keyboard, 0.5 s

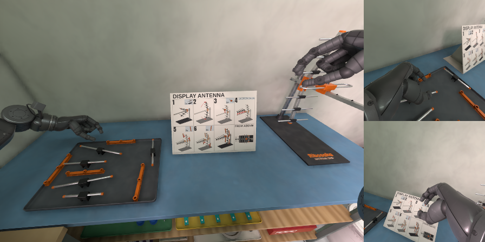R 282 92 305, -60 72 35, -5 -47 88, 24, tips 15 28 124, 24 66 125, 6 66 125, -10 40 66, -22 39 59. L -374 365 422, 64 76 -12, -20 1 -98, 18, tips 15 -24 125, 15 -69 125, 6 -44 75, -10 -40 66, -21 -39 60. Base. Head 9 29. Camera 516, -1 58 81, 100 2 0

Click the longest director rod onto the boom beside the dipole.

L> a44 f60 w22 k1 e1
